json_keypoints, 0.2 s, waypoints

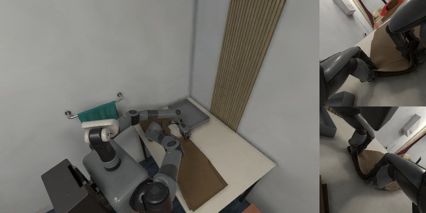R 528 74 21, 8 -22 -97, 31 -92 24, 2, tips 16 33 124, 24 51 125, 6 52 126, -13 48 121. L 638 40 20, -2 -22 -98, 4 97 -22, 0, tips 15 -34 124, 24 -48 124, 6 -51 124, -13 -47 121. Base. Camera -22 -399 1034, 52 56 -64, 69 -72 -8
{"right": {"points": [517.9, 101.1, 137.4, 524.6, 84.5, 18.2, 531.4, 64.2, 23.5], "thumb": [16.5, 33.1, 124.3], "index": [23.8, 51.0, 125.1], "middle": [5.6, 52.2, 125.7], "ring": [-12.6, 47.8, 121.1]}, "left": {"points": [639.5, 65.9, 136.9, 638.0, 49.4, 17.7, 637.2, 29.9, 22.1], "thumb": [15.1, -34.4, 123.6], "index": [23.6, -48.3, 124.2], "middle": [5.6, -50.6, 124.3], "ring": [-12.6, -47.4, 120.9]}, "base": [0.0, 0.0, 0.000]}

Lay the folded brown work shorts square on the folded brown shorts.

{"right": {"points": [518.1, 99.0, 138.4, 524.3, 81.8, 19.3, 530.6, 63.4, 24.0], "thumb": [22.1, 72.9, 104.9], "index": [21.7, 27.4, 112.9], "middle": [5.6, 37.3, 117.5], "ring": [-12.6, 47.8, 120.9]}, "left": {"points": [640.2, 64.9, 137.0, 638.0, 49.8, 17.5, 637.3, 29.9, 21.8], "thumb": [21.3, -71.6, 105.4], "index": [21.6, -27.0, 113.3], "middle": [5.6, -39.3, 118.1], "ring": [-12.1, -47.3, 120.9]}}
